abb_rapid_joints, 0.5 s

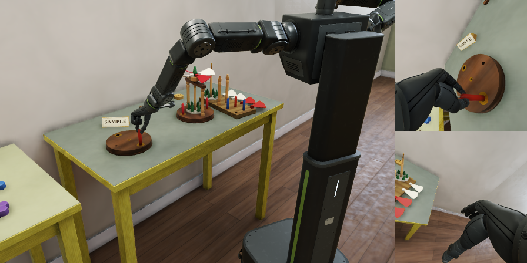R joints 163 75 -134 144 86 -81 71, 370 -252 1261, 0 0 -100, 99 -10 0, 81, tips 13 -10 103, 18 89 104, 3 90 105, -11 90 102, -24 88 86. L joints 45 103 -98 94 17 -24 84, 274 677 942, -14 28 -95, -87 -50 -1, 3, tips 13 -28 104, 13 -49 105, 6 -37 56, -8 -35 49, -18 -34 45. Torso joints 854. Base. Camera -931 929 1521, 83 -35 -44, -39 -92 0
T_ROB_R: MoveAbsJ [162.8,75.2,-134.2,144.0,86.2,-80.8,70.6], vmax, fine, tool0;
T_ROB_R: g_MoveTo 80.6;
T_ROB_R: Set_thumb [12.5,-10.4,103.3];
T_ROB_R: Set_index [17.7,89.0,104.3];
T_ROB_R: Set_middle [3.3,89.6,105.3];
T_ROB_R: Set_ring [-10.5,89.9,102.2];
T_ROB_R: Set_little [-23.7,87.8,85.8];
T_ROB_L: MoveAbsJ [45.0,102.7,-97.9,93.5,16.7,-23.6,84.3], vmax, fine, tool0;
T_ROB_L: g_MoveTo 2.6;
T_ROB_L: Set_thumb [12.6,-27.9,104.0];
T_ROB_L: Set_index [13.2,-49.3,105.4];
T_ROB_L: Set_middle [5.7,-37.0,55.5];
T_ROB_L: Set_ring [-8.2,-35.3,49.1];
T_ROB_L: Set_little [-18.1,-34.4,44.6];
Set_torso [853.9];
Set_base [0.0,0.0,0.0];

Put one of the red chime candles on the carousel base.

T_ROB_R: MoveAbsJ [162.8,74.8,-134.2,143.9,86.3,-80.7,70.8], vmax, fine, tool0;
T_ROB_L: MoveAbsJ [45.2,100.0,-99.7,91.3,14.5,-24.0,86.8], vmax, fine, tool0;
T_ROB_L: g_MoveTo 0.0;
T_ROB_L: Set_thumb [14.6,-42.7,99.1];
T_ROB_L: Set_index [15.7,-34.8,99.4];
T_ROB_L: Set_middle [5.7,-37.5,52.6];
T_ROB_L: Set_ring [-9.0,-36.3,47.4];
T_ROB_L: Set_little [-18.0,-34.9,43.1];
